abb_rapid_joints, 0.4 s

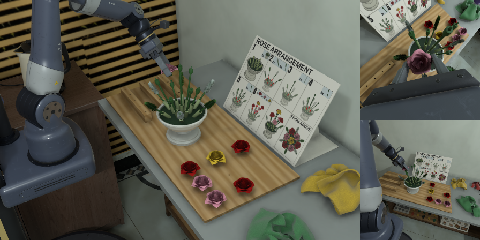R joints -20 25 96 -42 59 70, 501 28 1061, 31 -50 -81, -50 -81 31, 61. Torso joints 543. Base. Camera -77 -1223 1841, 35 73 -58, 88 -47 -6
MoveAbsJ [-20.4,24.6,96.5,-42.0,58.9,69.5], vmax, fine, tool0;
g_MoveTo 60.9;
Set_torso [543.4];
Set_base [0.0,0.0,0.0];

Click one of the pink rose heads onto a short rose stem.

MoveAbsJ [-19.6,25.0,97.7,-42.7,56.9,70.4], vmax, fine, tool0;
g_MoveTo 51.2;
Set_base [0.1,0.0,0.0];
